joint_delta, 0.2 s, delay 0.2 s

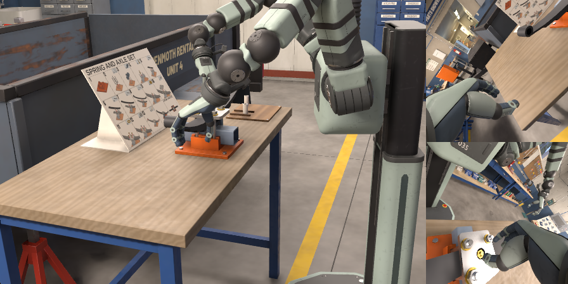R joints 143 27 29 98 -2 -60 -95, 449 -107 981, -1 3 -100, -32 95 4, 17, tips 13 18 104, 13 60 105, 6 37 62, -9 34 55. L joints 168 10 -44 116 -36 -22 -38, 433 380 998, 0 0 -100, -97 25 0, 40, tips 37 -22 103, 17 -75 105, 6 -75 107, -11 -74 102. Torso joints 635. Base. Camera 278 1467 1388, 10 -94 -34, -99 -10 -3

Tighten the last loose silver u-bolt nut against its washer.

R491447446491440385338500t500499500i500500500m500500500r500499499 L500500500500500500500499t500500500i500501500m500501500r500499500 B500500500
